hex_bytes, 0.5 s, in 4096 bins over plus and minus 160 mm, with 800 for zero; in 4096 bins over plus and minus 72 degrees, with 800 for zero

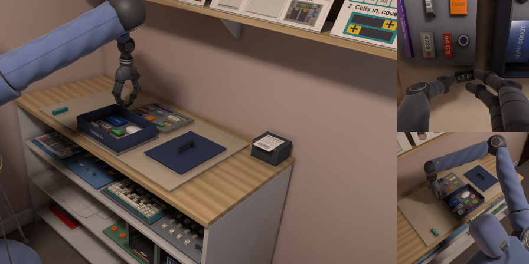R -283 714 1627, -1 100 0, -71 0 -70, 27, tips 0 -25 176, 15 32 178, -15 17 176. Base. Camera 782, 3 47 88, 100 -7 0

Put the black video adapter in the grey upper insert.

D637177D27FD7F93EAEA78007D680D80081280180080C7FD800800800
